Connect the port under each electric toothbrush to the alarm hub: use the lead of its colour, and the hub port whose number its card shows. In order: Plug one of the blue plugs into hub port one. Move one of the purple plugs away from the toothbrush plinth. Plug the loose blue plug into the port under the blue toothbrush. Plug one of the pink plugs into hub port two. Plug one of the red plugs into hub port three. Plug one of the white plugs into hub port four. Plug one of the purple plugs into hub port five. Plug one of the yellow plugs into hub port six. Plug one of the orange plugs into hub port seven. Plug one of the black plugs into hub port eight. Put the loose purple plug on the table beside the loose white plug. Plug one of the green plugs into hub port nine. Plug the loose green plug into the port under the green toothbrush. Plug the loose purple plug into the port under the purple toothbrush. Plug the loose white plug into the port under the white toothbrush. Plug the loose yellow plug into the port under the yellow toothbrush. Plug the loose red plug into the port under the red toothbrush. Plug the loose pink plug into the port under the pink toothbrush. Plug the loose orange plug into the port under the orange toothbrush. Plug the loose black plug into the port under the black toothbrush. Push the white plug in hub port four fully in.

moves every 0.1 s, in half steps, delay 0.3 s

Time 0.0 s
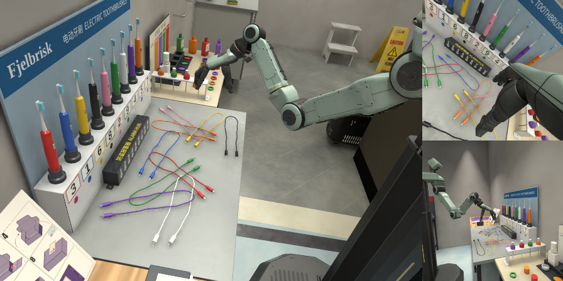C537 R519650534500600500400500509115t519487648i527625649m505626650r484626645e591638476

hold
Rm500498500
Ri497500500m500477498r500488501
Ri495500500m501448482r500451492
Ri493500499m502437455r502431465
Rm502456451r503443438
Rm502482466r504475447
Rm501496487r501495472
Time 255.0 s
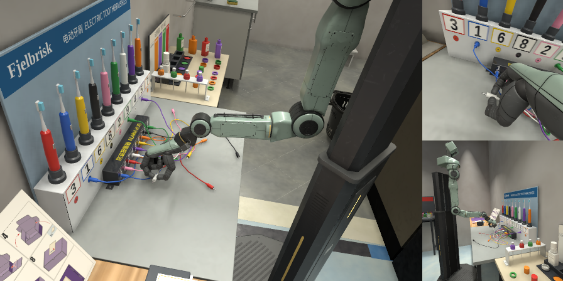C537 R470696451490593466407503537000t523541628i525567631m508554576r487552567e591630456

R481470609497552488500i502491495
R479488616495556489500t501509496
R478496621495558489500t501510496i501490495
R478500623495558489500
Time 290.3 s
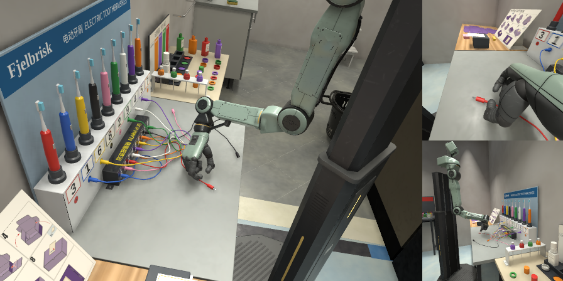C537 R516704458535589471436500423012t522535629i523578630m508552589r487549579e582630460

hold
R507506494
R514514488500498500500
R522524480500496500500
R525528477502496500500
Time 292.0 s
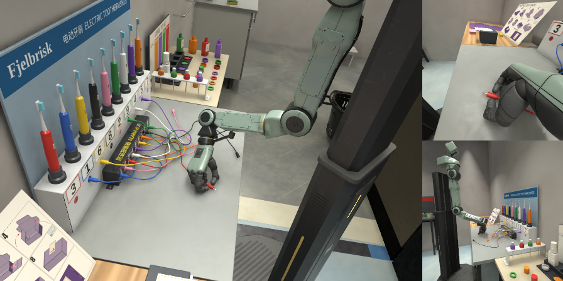C537 R521714453536589473439501421008t523537628i524575630m508552589r487549579e585630458

Rt499502500i500495500
Rt499503500i500495500
Rt499504500i501495500
Rt499501499i500499499
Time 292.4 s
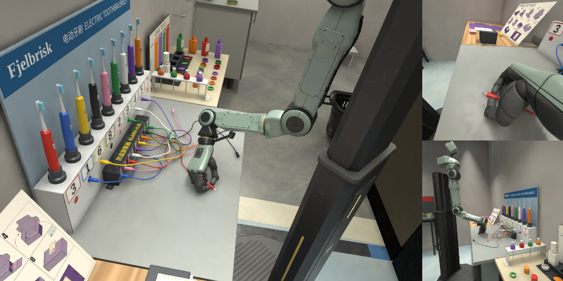C537 R521713453536589473439501421003t523539629i524570631m508552589r487549579e585630458

R502504500500500500500t500504498i501496497m500500497r500500498
Rt500508496i501492495m500500496r500500496
hold
Rt501510497i502491496m500500496r500500497
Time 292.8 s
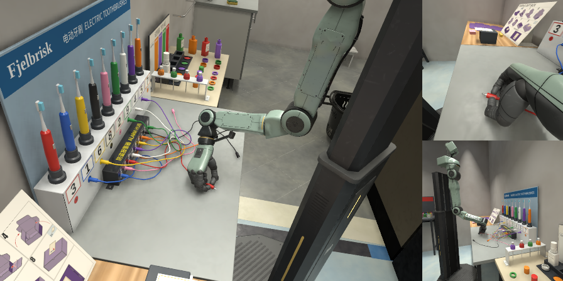C537 R521714453536589473439501421001t523540628i525568630m508552589r487549579e585630458

Rm500500496r500500497
Rm500500496r500500497
Rt500509496m500500496r500501497
R500500500m500500496r500501497
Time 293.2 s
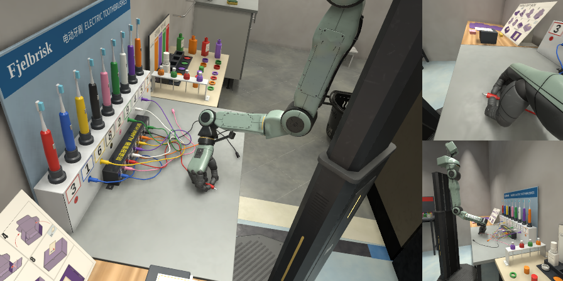C537 R521714453536589473439501421000t523541628i525566630m508552583r487549574e585630458

R500494500
R495484497500502500500t500508497i500492496m500501497r500501497
R490474492502506500500t501505498i500495498
R483470479504514499500t501503499i501496499m500501498r500501498
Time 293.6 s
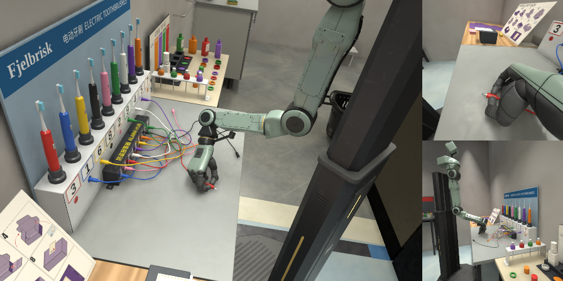C537 R521713453536589473439501421000t523541628i526567630m508553578r487550571e585630458

R474470461505522497500i501496498r500502499
R466474444507530494500t501504498
R457478434507538494500t501506498i501494497
R454482429507542494500t501507497i501494496
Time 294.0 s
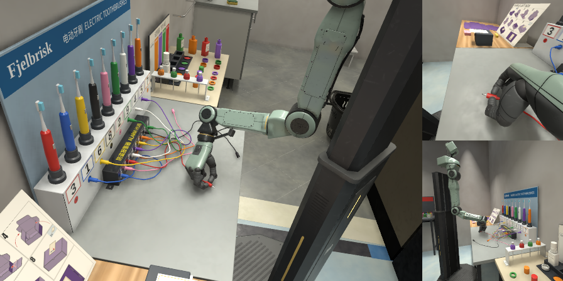C537 R518708450534590472433503426000t523541628i525567631m508554576r487551568e588630456

R456482428507542494500t501508497i501493496
R457480432507540494500t501509496i501491495
R458476444504540493500
R458470453504540493500t501511495i502490495
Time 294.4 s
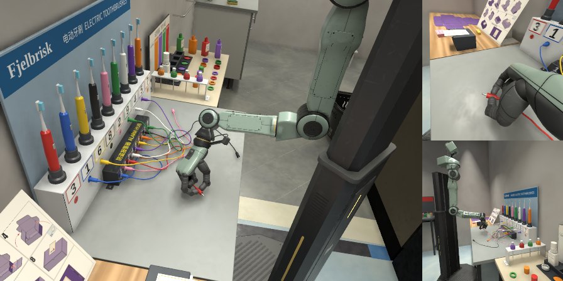C537 R509703435531590469415512448000t523541628i525567630m508554575r487552568e595630455

R456462461504540491500
R454452472503542489500
R454448478503544489500
R450452481502546489500
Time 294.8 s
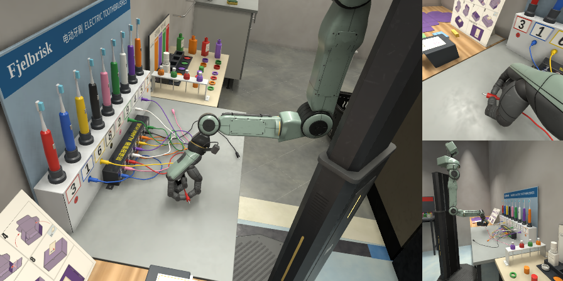C537 R499697423527590465405520477000t523542628i525566630m508554575r487552568e597630457

R449456484501550487500
R445462486500552484500
R441474485498556482500
R437486484496560483500
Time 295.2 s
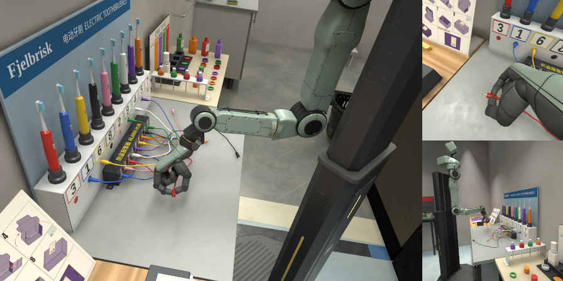C537 R487685417521588457406530516000t523542628i525566631m508554575r487552568e589630457

R434494483494564483500
R432498483492566483500
R432500481490568484500
R430502482488570484500
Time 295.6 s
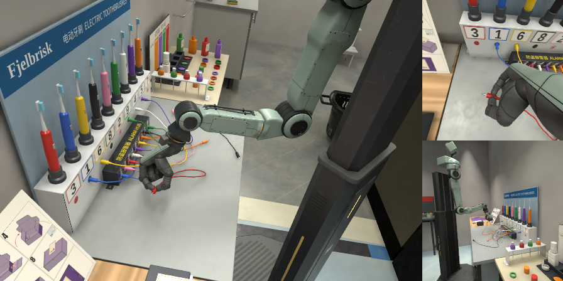C537 R474681414512585448423541549000t523542628i525566631m508554575r487552568e578630454

R430504482484570485500
R432508481483568490500
R438514482484564492500
R444520483485558496500
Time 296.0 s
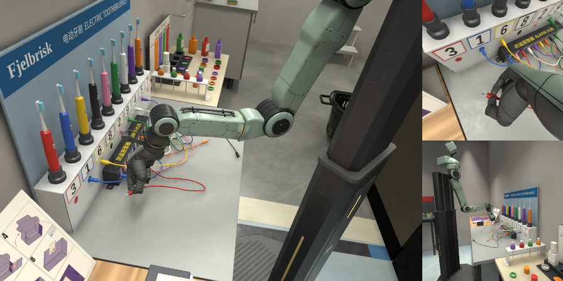C537 R458681410493579439464555575000t523542628i525566631m508554575r487552568e561626449

R451526485485550499500
R460528487487544499500
R469522491490534500500
R480514493494522501500
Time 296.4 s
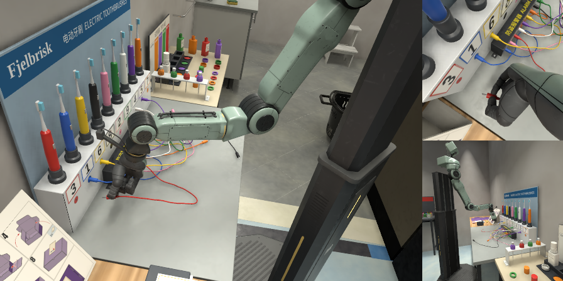C537 R443685405468572439503566575000t523542628i525566631m508554575r487552568e548621444

R491508496496512501500
R496500499t502509496i502492496
Rt501506498i501494498
Rt501505498i500495498
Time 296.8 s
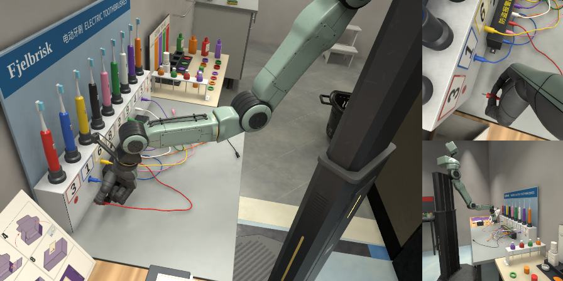C537 R436689403454568443520570568000t523542628i525566631m508554575r487552568e541618441

hold
hold
hold
R487500499502504500500
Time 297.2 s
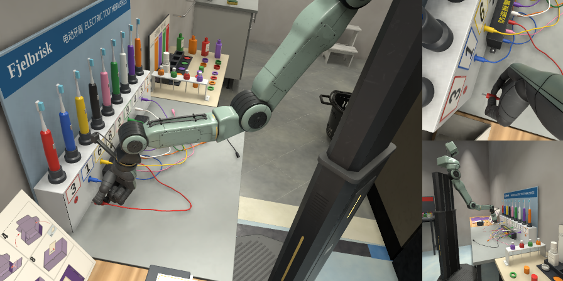C537 R436689403453568443520571568000t523541629i525567631m508554575r487552568e541617441

R473502500502506501500
R465500500503506503500
R467500500502508501500
R473498500t501506497
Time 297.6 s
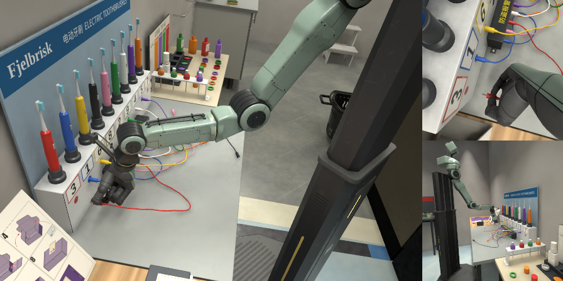C537 R434689403452568444521570568000t523541629i525567631m508554575r487552568e540617440

R480500503t501505498
R484500504
R486498503
R486498503
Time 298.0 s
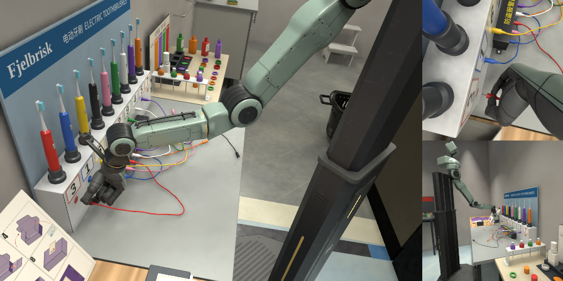C537 R427690403450568447523570568000t523541629i525567631m508554575r487552568e533612438

R488500503500500502500
R492500500501504504500
R494498499502508508500
Rt502507497i501494496
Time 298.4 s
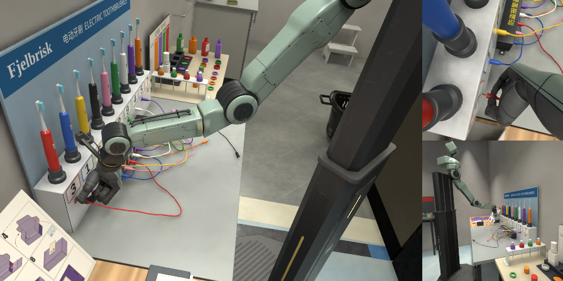C537 R424690404450568447523570568000t523541629i525567631m508554575r487552568e529610437

Rt502508497i502493496
Rt502509496i502492495
Ri502491495
Rt502510495i501490494
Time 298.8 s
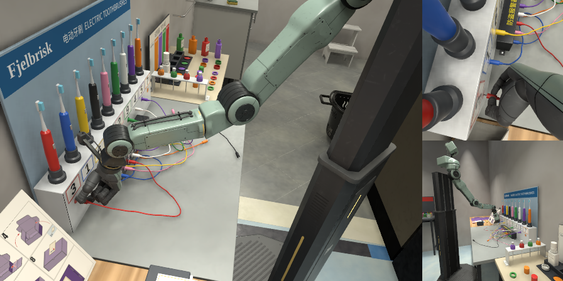C537 R423689404445567449523570568000t523541629i525567631m508554575r487552568e530610437

Rt503513494i502487493m500500501r500499500
R492500502500504502500t504521488i504480487m500500502r500499501
R486500503500506502500t505527484i506476483m500500501
R482500502500508502500i505475481
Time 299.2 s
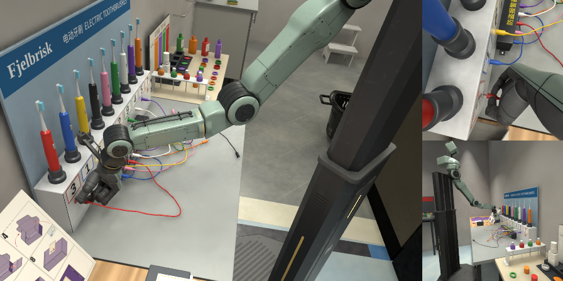C537 R423689404445567449523570568000t523542628i525567631m508554575r487552568e530610437

R482500502500508502500t506528483m500500499r500500499
R481500505
R477500506
R477500506498502500500t505527483i506474481
